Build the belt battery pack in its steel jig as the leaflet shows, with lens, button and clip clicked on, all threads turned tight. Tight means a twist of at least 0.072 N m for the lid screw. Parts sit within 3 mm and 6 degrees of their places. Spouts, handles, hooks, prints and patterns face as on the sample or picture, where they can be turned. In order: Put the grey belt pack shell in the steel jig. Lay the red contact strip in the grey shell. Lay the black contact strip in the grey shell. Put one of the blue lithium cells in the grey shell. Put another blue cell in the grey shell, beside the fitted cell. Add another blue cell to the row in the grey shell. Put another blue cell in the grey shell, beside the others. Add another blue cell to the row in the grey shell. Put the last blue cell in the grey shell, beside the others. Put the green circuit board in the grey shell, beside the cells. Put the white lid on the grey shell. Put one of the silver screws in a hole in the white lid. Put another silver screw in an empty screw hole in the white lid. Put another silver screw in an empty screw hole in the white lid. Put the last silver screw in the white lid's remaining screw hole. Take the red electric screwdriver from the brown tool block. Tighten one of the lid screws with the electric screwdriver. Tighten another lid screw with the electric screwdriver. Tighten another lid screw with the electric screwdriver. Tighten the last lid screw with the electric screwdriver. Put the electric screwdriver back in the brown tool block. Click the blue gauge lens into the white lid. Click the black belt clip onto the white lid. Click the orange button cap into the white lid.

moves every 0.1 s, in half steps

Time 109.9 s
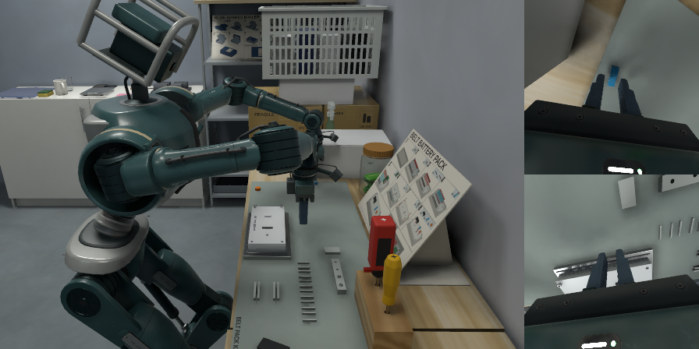C523 R525643505499600501498501400016e505567434 L541653606501600500520500402024e471578625

R537502406
R539500407
R539500407
R539500407
R539504407
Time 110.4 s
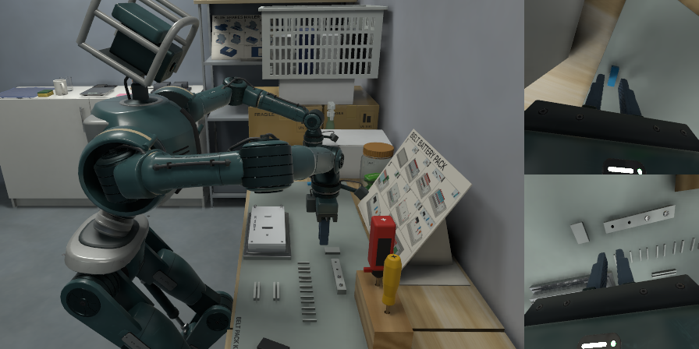C523 R535643479499600501498501400016e500567415 L541653606501600500520500402024e471578625

R538516412
R532530424
R518538454
R506538485
R500524500
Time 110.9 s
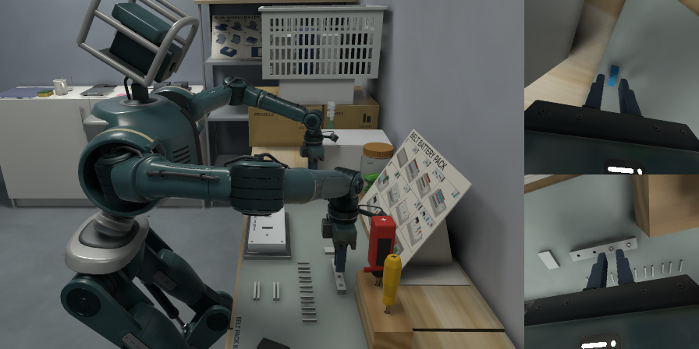C523 R542650463499600501498501400016e497573407 L541653606501600500520500402024e471578625

R500508503
hold
R500500500
R500500500
R500508500
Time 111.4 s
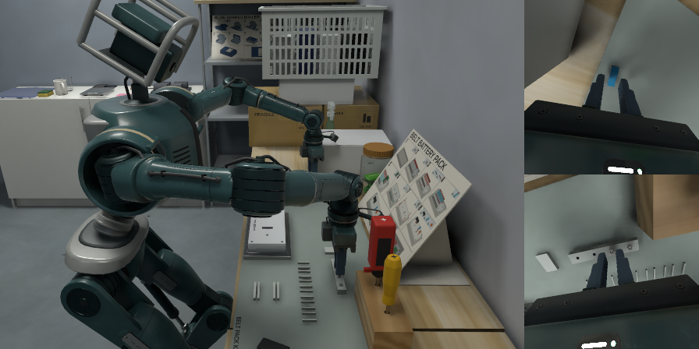C523 R542652463500600501498501400016e497573407 L541653606501600500520500402024e471578625

R501516498498500499500e504498508
R501520498e506504509
R500518500e504506505
Re502506501
R500502500
